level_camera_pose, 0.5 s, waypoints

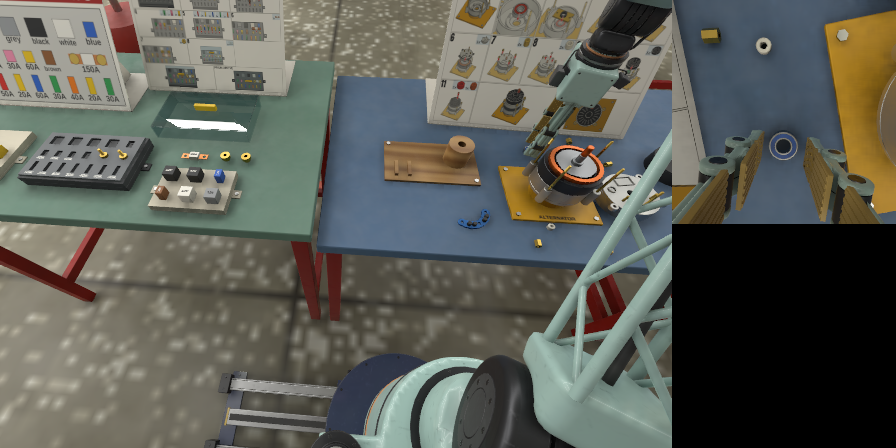R 564 604 648, -1 100 0, -40 0 -92, 45. Base. Camera 1443, 0 85 53, 100 0 0
R641651412499600500460500408045 B500500500

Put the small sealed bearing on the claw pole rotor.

R641654412499600500460500408020
